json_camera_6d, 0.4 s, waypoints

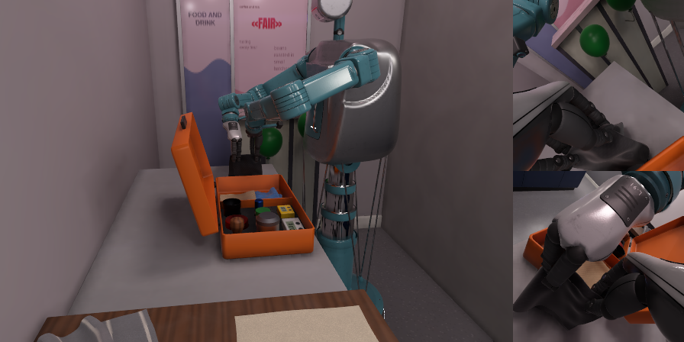R -76 -50 1451, 1 95 31, 14 31 -94, 0, tips 15 36 125, 22 51 126, 4 52 126. L -2 -54 1463, 0 95 32, 14 31 -94, 1, tips 15 -35 125, 21 -51 126, 5 -51 126. Base. Camera 1340, 0 -95 -31
{"right": {"position": [-0.076, -0.050, 1.451], "rotation": [0.990, -0.049, 0.129, 0.138, 0.308, -0.942], "gripper": 0.000, "thumb": [0.015, 0.036, 0.125], "index": [0.022, 0.051, 0.126], "middle": [0.004, 0.052, 0.126]}, "left": {"position": [-0.002, -0.054, 1.463], "rotation": [0.990, -0.048, 0.133, 0.142, 0.313, -0.939], "gripper": 0.001, "thumb": [0.015, -0.035, 0.125], "index": [0.021, -0.051, 0.126], "middle": [0.005, -0.051, 0.126]}, "base": [0.000, 0.000, 0.000]}

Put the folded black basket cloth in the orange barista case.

{"right": {"position": [-0.051, 0.042, 1.337], "rotation": [0.991, -0.047, 0.129, 0.137, 0.307, -0.942], "gripper": 0.000, "thumb": [0.016, 0.052, 0.121], "index": [0.021, 0.041, 0.123], "middle": [0.004, 0.047, 0.124]}, "left": {"position": [0.023, 0.038, 1.348], "rotation": [0.990, -0.049, 0.132, 0.141, 0.311, -0.940], "gripper": 0.000, "thumb": [0.016, -0.051, 0.120], "index": [0.020, -0.041, 0.122], "middle": [0.005, -0.046, 0.123]}, "base": [0.000, 0.000, 0.000]}
